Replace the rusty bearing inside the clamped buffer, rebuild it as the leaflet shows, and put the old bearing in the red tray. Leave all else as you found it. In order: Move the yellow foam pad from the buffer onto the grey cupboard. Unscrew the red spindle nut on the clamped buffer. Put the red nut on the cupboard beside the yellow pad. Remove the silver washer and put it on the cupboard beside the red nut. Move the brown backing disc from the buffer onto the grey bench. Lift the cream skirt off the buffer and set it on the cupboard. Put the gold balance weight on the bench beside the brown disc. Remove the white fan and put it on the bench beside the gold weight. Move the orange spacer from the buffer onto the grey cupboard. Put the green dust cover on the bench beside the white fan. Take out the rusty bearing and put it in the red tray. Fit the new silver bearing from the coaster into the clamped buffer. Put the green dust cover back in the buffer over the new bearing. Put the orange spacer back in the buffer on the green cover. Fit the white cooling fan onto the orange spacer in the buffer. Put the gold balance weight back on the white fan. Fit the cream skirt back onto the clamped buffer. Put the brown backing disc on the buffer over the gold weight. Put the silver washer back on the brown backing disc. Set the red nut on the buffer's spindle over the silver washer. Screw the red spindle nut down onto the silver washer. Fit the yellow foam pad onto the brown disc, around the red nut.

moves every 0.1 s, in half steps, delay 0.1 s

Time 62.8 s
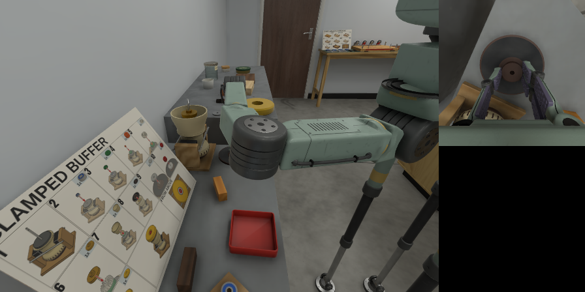C532 R511612421500600499546499411042e516553331

hold
hold
hold
R498486501
R498468501
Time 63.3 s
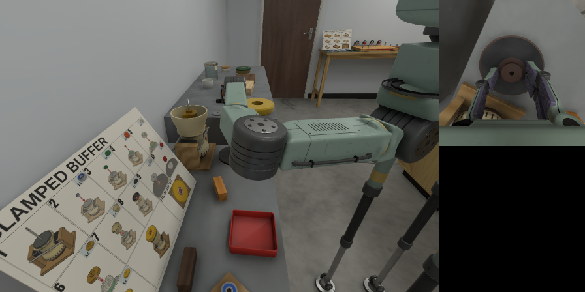C532 R511612421500600500546499411053e516553331

R495442498
R487420495500500500469
R479410491
R471406488
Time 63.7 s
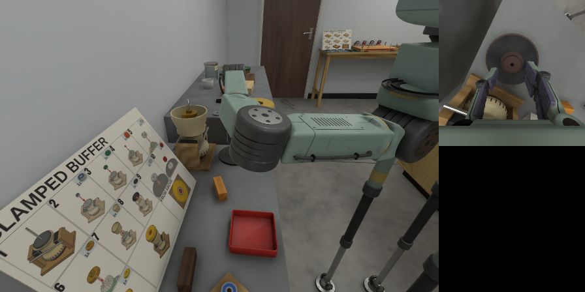C532 R510601420500600500546500411052e516547331

R464408487
R459410485
R454412482
R451418481
